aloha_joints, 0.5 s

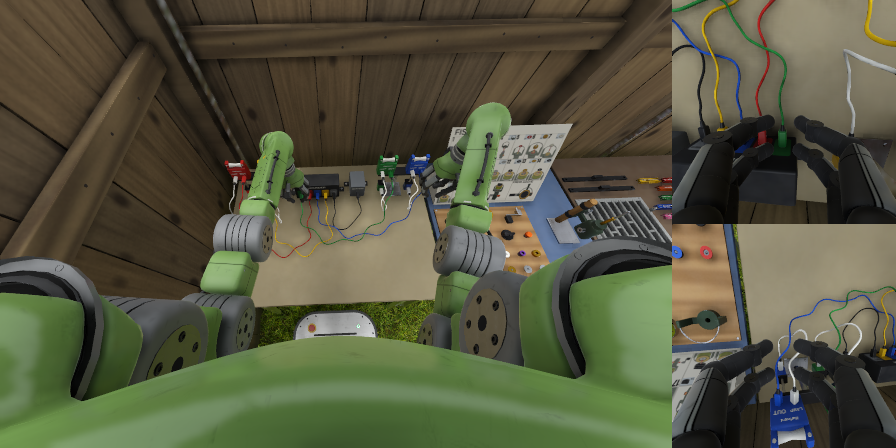R joints 21 -7 85 29 62 -140 -54, 509 -326 210, 0 13 -99, 0 99 13, 22, tips 19 -19 146, 18 19 147, -18 19 147, -18 -19 147. L joints -5 12 55 20 39 -107 -52, 586 126 81, -1 -9 -100, 1 100 -9, 21, tips 18 18 147, 18 -18 147, -18 -20 147, -18 19 147. Torso joints 788. Base. Camera 97 -3 814, 44 -2 -90, -4 -100 0
[-0.094, 0.215, 0.968, 0.350, 0.684, -1.862, -0.903, 0.17, 0.018, 0.018, 0.147, 0.018, -0.018, 0.147, -0.018, -0.020, 0.147, -0.018, 0.019, 0.147, 0.361, -0.121, 1.478, 0.509, 1.077, -2.448, -0.949, 0.17, 0.019, -0.019, 0.146, 0.018, 0.019, 0.147, -0.018, 0.019, 0.147, -0.018, -0.019, 0.147, 0.788, 0.000, 0.000, 0.000]

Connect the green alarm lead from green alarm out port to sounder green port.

[-0.023, 0.037, 1.352, 0.353, 0.826, -2.173, -0.793, 0.17, 0.018, 0.019, 0.147, 0.018, -0.019, 0.147, -0.018, -0.019, 0.147, -0.018, 0.020, 0.147, 0.435, -0.160, 1.463, 0.591, 0.992, -2.449, -1.047, 0.17, 0.019, -0.019, 0.146, 0.018, 0.019, 0.147, -0.018, 0.018, 0.147, -0.018, -0.019, 0.147, 0.788, 0.000, 0.000, 0.000]
